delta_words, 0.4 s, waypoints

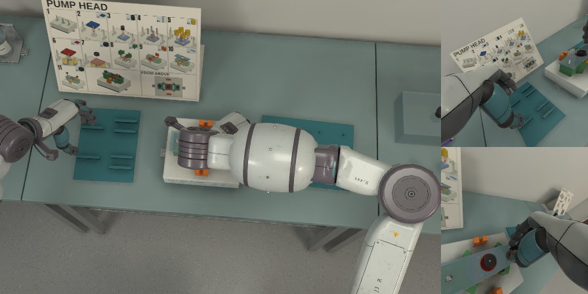R 32 1298 449, -1 100 1, 77 0 64, 13, tips 28 41 153, 34 71 153, 8 78 155. L -355 1283 462, 20 98 -7, -32 -1 -95, 66, tips 21 -14 154, 34 -101 155, 9 -101 155. Base. Camera 1437, 1 95 32, 100 -1 0

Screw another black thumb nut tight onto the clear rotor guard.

R right 4 up 1 near 3 cw 1 open 7t488496500i501505501m500504500 L right 1 up 1 near 1 tipaway 0 close 1t500500500i500500500m500500500 B500500500
